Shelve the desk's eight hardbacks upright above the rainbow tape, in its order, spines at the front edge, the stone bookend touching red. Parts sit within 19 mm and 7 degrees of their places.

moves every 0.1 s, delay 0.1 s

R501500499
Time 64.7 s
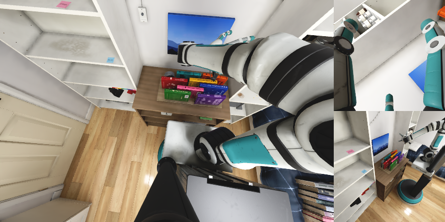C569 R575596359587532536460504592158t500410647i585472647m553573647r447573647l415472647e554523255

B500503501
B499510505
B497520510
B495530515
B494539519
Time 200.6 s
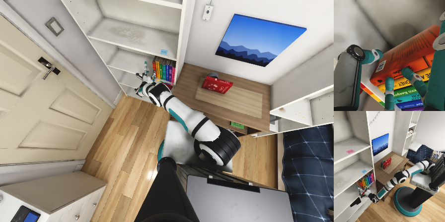C569 R464715431527517595596500473050t500467647i612463630m519526646r481527646l388464629e494627322

R500497476499501503500t500503499m499499500r501498500
R506494468498503506500t500510496i498501502m495493497r505493497l502501502
R516492467498505509500t500501500i500500499m499499500r501498500l499500500
R523490468497506511500t500502499i500500499m498498499r501498499l500499500
R528489470497507512500t500506498i498501502m496495498r503495498l504501504
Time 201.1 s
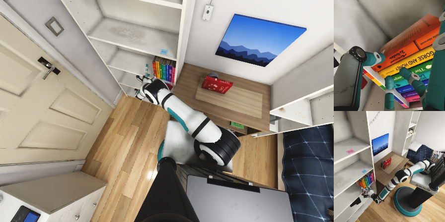C569 R466713419529522593595507469038t500474645i611464631m516522645r484523645l388464630e490615320

R532487471496507513500t500498501i502500499m501501501r499501501l500500499
R534487470496507514500
R537486469495508515500r498503502
R539486469494508515500l496499496
R541485471494508516500l496499496
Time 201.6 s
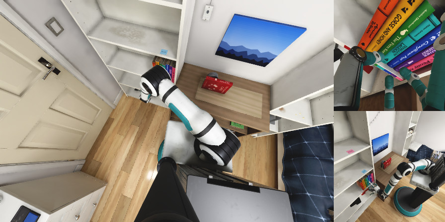C569 R483707403532536587586527457042t500471646i613464629m517523647r483523646l391465633e492591319

R543485472494509516500
R545484475494509516500
R545484479494509516500
R545485485494509516500
R545486490493509516500
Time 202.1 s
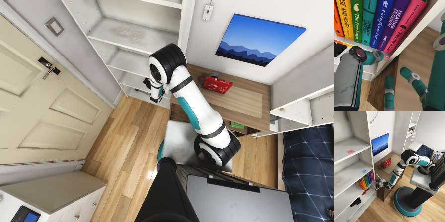C569 R505700390531555578568545442042t500471646i613464629m517524647r483524647l391465632e505568318

R547486495492508516500
R548486498492507516500
R548486501492507515500
R548485503492507515500
R548485504492508515500
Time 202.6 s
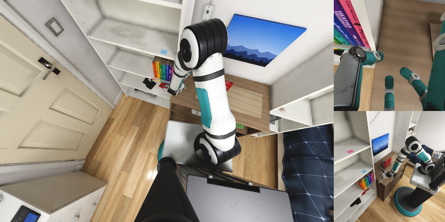C569 R529694387522573565544552427042t500471646i613464629m517524647r483524647l391465632e528551317

R548485503492508515500
R547485504492508515500
R547485504492508514500
R546485505491509513500
R545486504490509512500
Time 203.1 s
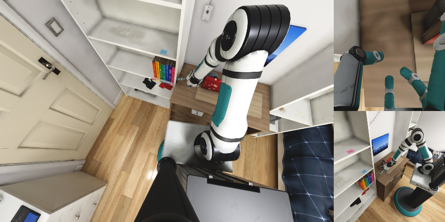C569 R554687389508586550518549414042t500471646i613464629m517524647r483524647l391465632e550542312

R543487504490509511500
R542489503489510510500
R542491503488511509500
R542491503487511508500
R541491503487511507500
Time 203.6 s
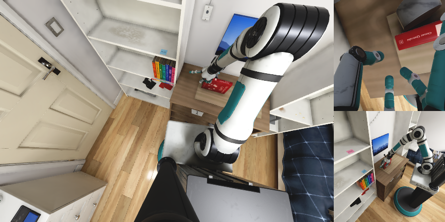C569 R576680392497595532493532405042t500471646i613464629m517524647r483524647l391465632e564541310

R539492502487511507500
R536493501487511506500
R533494501488510506500
R525495501491507504500
R516497500494505502500
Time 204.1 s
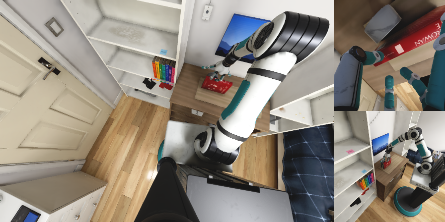C569 R596677392489599510471506404043t500471646i613464629m517524647r483524647l391465632e575548314

R507498499497502501500
hold
hold
hold
hold
hold
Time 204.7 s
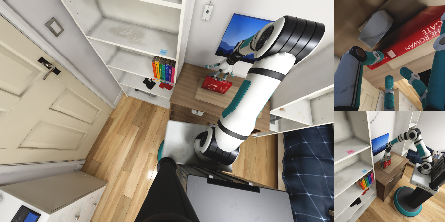C569 R600676392487599505467500405043t500471646i613464629m517524647r483524647l391465632e577550316

R499500500
hold
hold
hold
R501510498
R502520498
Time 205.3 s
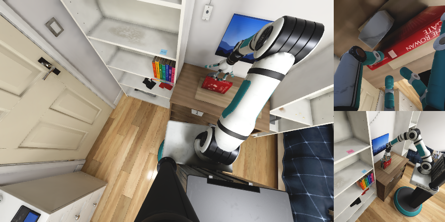C569 R600677393487599505468500405043t500471646i613464629m517524647r483524647l391465632e577550316

R505523498
R509519497
R512516494
R513512494
R512510495
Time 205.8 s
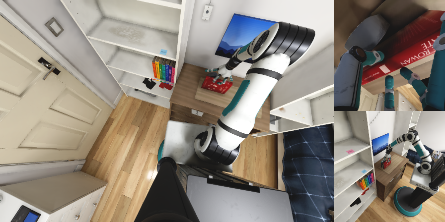C569 R604688391487599505468500405043t500471646i613464629m517524647r483524647l391465632e580556320

R510509496
R506505497
hold
hold
R500499499
R500499499500499500500t500501500m499498500r501499500
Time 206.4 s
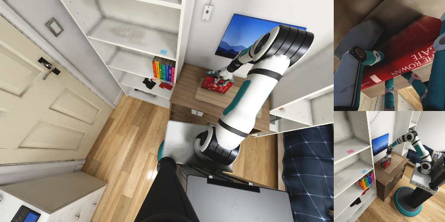C569 R607691390487599505468500405043t500471646i613464629m517524647r483524647l391465632e583558321

R501499499t500504500m497496500r503496500
Rt500504500m497496500
Rt500504500m497496500r503496500
Rt500504501m496495500r503495500
Rt500504498m497496498r503496498l497499497
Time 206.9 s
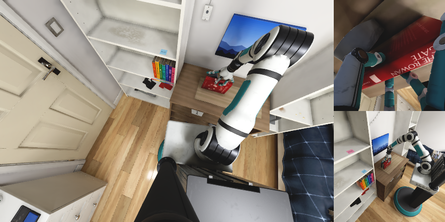C569 R608691390487599504468500405035t500474647i613464629m515521647r485521647l391465632e583558321

Rt500515491i497501502m491488492r509488492l499499499
Rt500525484i494502505m487481486r514481486l502500502
Rt500528482i494502505m486479485r514479485l505501504
Ri494502505r512479486l506502505
Ri494502505m488479486l506502505
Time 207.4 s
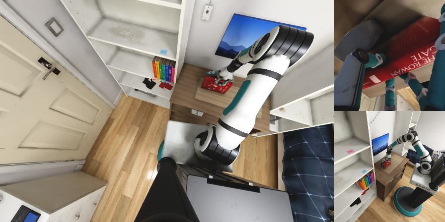C569 R608691390487599504468500405029t500477645i608465633m512519646r489519645l393465634e583558321

R500496499i494502505
R500493499i494502504m489478486l503501502
R501484499i493502504r510479486
R501477499
R500472499i494502503m489478486l503501502
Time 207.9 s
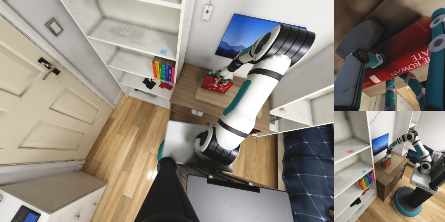C569 R608689390487599504468500405028t500477645i598468640m512518646r489518645l400467640e583557320

R500475499i494502503m490478486r510478487l504501502
R500482499i494502503r509478487
R500491499l503501502
Rl504502502
hold
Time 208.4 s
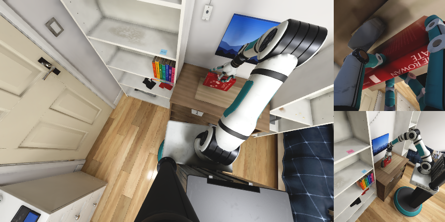C569 R608679390487599504468500405028t500477645i591471644m512518646r488518646l404468642e581552316

hold
Ri496501501m491477486l504501501
Ri483505506l511503504
Ri483505506r509478487l517505506
Ri483506505l517505506
Ri483507504l517506504
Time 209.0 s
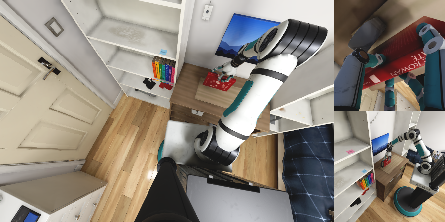C569 R608679390487599504468500405028t500477645i576474649m512518646r488518646l420473648e581552316

Ri484509503l517507504
Ri484511502l516510503
Ri485513501r510477486l515512502
Ri486515501l514515501
Rt500525484i486516500l513518501
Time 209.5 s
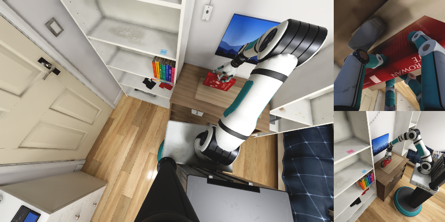C569 R608679390487599504468500405029t500478645i562478652m511520646r488519646l435476652e581552316

hold
hold
R496487498501499500500
R489478496503498499500
R473479492506494497500
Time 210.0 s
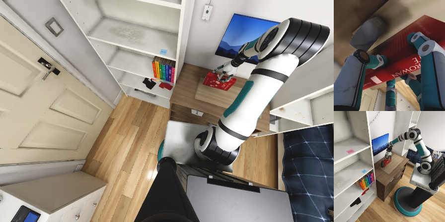C569 R606676390487599505469501405030t500479645i561478652m512521647r489521647l436478652e580551315

R457488487509489496500
R448497485511487495500
R447502485511487495500
R447504486511487494500
R448504487512488494500
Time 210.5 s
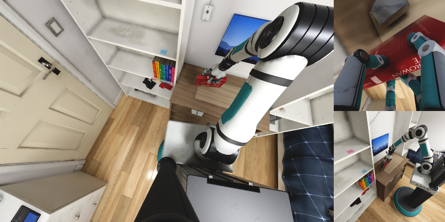C569 R583674384493598521490520403030t500480644i561479652m512521647r489521647l436479652e568539305

R448504486512488494500
R448504486511488494500
R447504487510488493500
R449504488510489493500
R458503490509491494500
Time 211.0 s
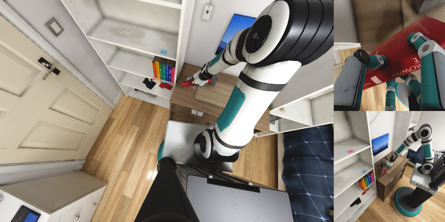C569 R555678378499592539515539409030t500480644i560479652m512521647r488521647l436479652e555534299

R468501491507493494500
R473500493505494495500
R471501492505494494500
R461503490507492492500
R452505487508490490500
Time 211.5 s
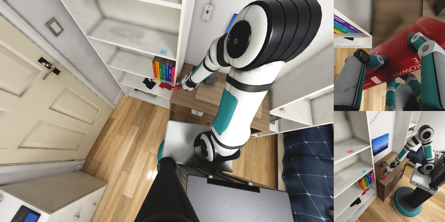C569 R537680374504587549532546417030t500480644i560479652m512521647r488521647l436479652e545534299

R448506487509489489500
R449506488509490488500
R451506490509490488500
R453507492509489487500
R456508496509489487500
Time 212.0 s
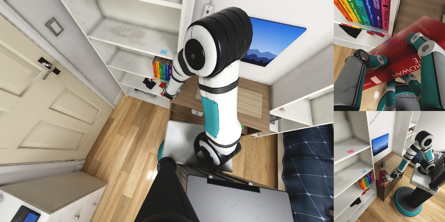C569 R510684369511577563557548433030t500480644i560479652m511521647r488521647l436479652e526539300

R458508500509490487500
R460508504509490487500
R461507507509490487500
R463507511509490487500
R464507515510490487500
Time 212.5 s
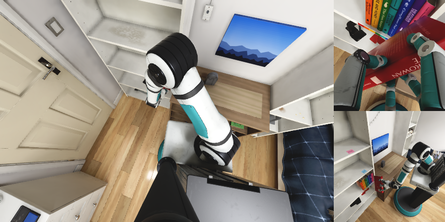C569 R488689372515563576579539452030t500480644i560479652m511521647r488521647l436479652e505552302

R466507518510490487500
R466506520510491486500
R467505521510491486500
R467506522510491486500
R467506522510491487500
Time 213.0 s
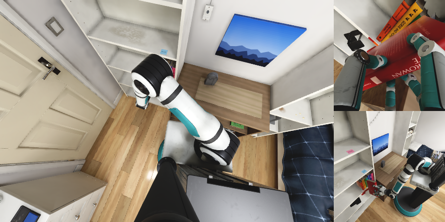C569 R470693383515545588593523472030t500480644i560479652m511521647r488521647l436479652e492568304

R467506521509491487500
R468505519509491487500
R471504517509492488500
R479502513507494491500
R487500508505496495500
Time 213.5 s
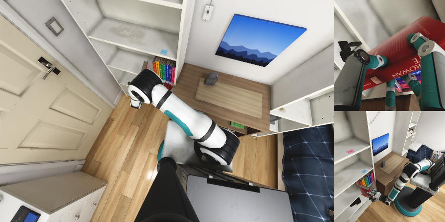C569 R453697394510528595599503488030t500480644i560479652m511521647r488521647l436479652e484586307

R495498503503497498500
R499498500
R501498499501500500500
hold
R501497499502500500500
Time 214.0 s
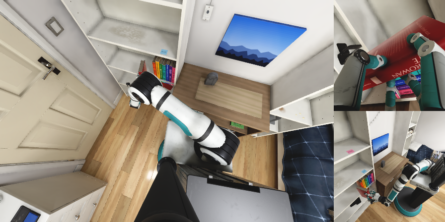C569 R450697396509526596600500491030t500480644i560479652m511521647r488521647l436479652e483590308

hold
R501498499
R501499501501501500500
R505501510502503500500
R509504521503506500500
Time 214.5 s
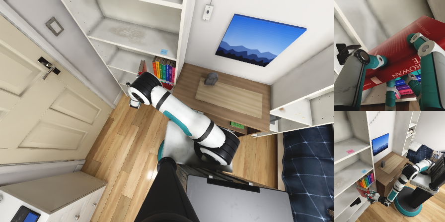C569 R450698396510525596600500490030t500480644i560479652m511521647r488521647l436479652e483591308

R511508531504508499500
R513509536505510499500
R514510538505511499500
R514509536505510499500
R512507530504507499500
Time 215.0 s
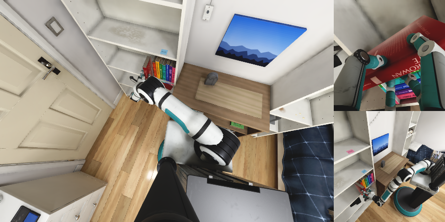C569 R457703415526519594596499473030t500480644i560479652m511521647r488521647l436479652e486606315

R510504524504505500500
R509502521504503500500
R509502520503503499500
R508502517503502499500
R507502512
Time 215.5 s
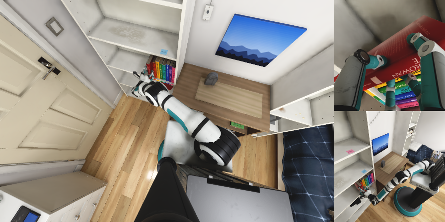C569 R462706428535515592594500465030t500480644i560479652m511521647r488521647l436479652e490622320

R504503506502501500500
R501502501
hold
R501500498
hold
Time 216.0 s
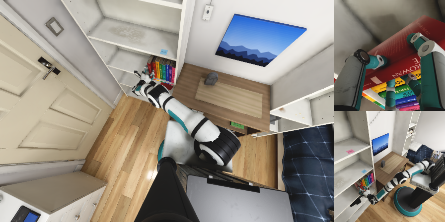C569 R463708431536513592593500463030t500480644i560479652m511521647r488521647l437479652e492628320

hold
R501501498499500500500t500517490i494507500m492482490r509482490l506509501
R501501497t500505498i498503500m498494498r502494498l502503500
Rt500499500i500501500m499500500r499500500l499500500
Ri499501500m500500499r499500500
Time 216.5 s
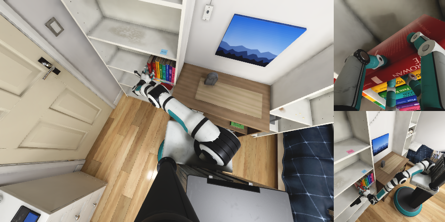C569 R463708431536514592593500464032t500479645i561478652m512523647r489523647l437479653e492628320

R500500497t500499499m500500499l500501500
R500500496r498500499l500501500
R499499492500499500500t500495500i513498498m503501499r495501499l481495495
R497498487500498500500t500490502i533492491m506504499r492504499l465490488
R494497479499497501500i549487478m508504499r493504499l463490485
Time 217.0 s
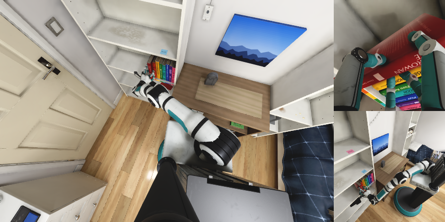C569 R463709429535514593594499465038t500475645i567476651m514524647r485524647l427476651e492627320

R491499475499497501500i535490482m504502500r496502500l477493489
R487504484499497501500i517495489l485495490
R485510496499497500500i508497494l489496491
R485512505499497500500t500499500i505498496l491497492
R488511508499497501500
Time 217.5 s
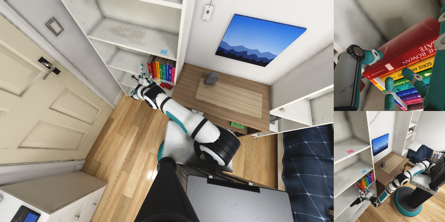C569 R456712422530516594595500470050t500468646i610464632m520527646r480527646l392465633e488624317

R496506512l497499497
R503501514i501500499
R506499515500499500500
R506498515
R507498514
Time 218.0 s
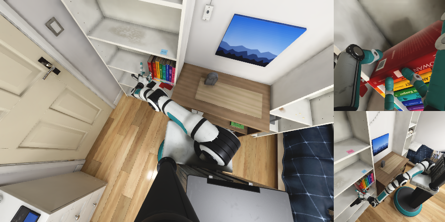C569 R455715429527517595596500472050t500467646i612464630m519526646r480527646l388464629e491634318

R506499511m500501501
R503498506
R502498501
hold
Rm501501501
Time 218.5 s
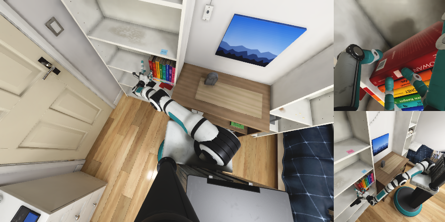C569 R456715434527517595596500473050t500467646i613464629m519526646r480527646l388464629e494637319

hold
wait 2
R502498498
Rm501501500
hold
Rm500500499
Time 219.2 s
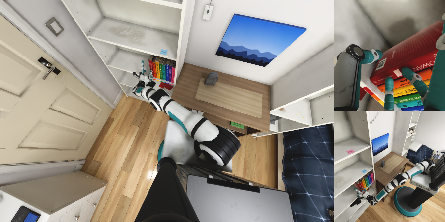C569 R457715433527517595596500473051t500467646i613464629m520527647r480527646l388464629e494636319

hold
R501498493t500496500m502503500r498503500
R500497483500501501500t500492500m504506500r496506500
R504495474500504502500t500491500m505507500r495507500
R513493468499507503500
R525490467499509504500
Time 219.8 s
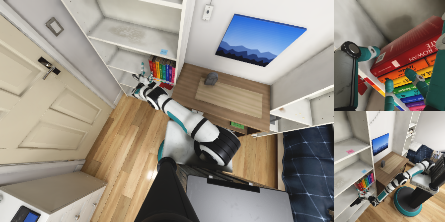C569 R458714426530518594595502469065t500459646i613464629m524533646r476533646l388464629e491630318

R534487468499511506500
R539486470499513506500
R542485470499514506500
R544485471498514507500
R545485472498513507500
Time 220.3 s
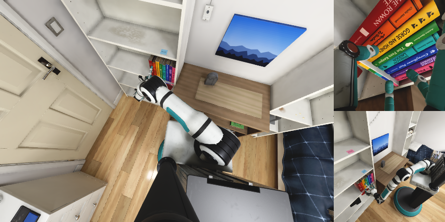C569 R477708409546524586586511451069t500457646i613464629m525534646r475534646l388464629e488608318

R546485472498513507500
R546485473498514507500
R547485475498514507500
R548485477498514507500
R549485480497514507500
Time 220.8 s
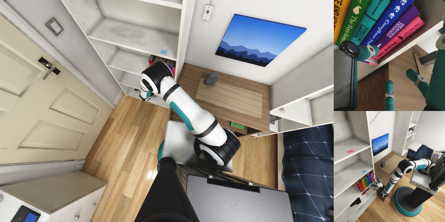C569 R501701395560534572571519432069t500457646i613464629m525534646r475534646l388464629e493588319

R551485484496514507500
R552485488496513507500
R552486492496513508500
R553487495496513508500
R553487499495513507500
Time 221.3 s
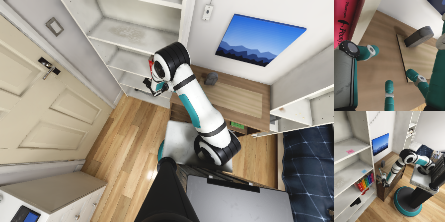C569 R528694388569548554550522416069t500457646i613464629m525534646r475534646l388464629e506571321

R553488503495512507500
R553489507495512507500
R553490508495512507500
R553490511494512506500
R552489514494511506500
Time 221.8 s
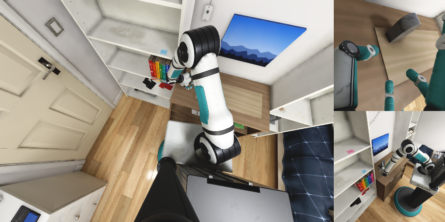C569 R557689391572561532527518405069t500457646i613464629m525534646r475534646l388464629e526561325

R551490517494512506500
R547490520494513505500
R543491523494513504500
R535493524494513503500
R526495524494513501500
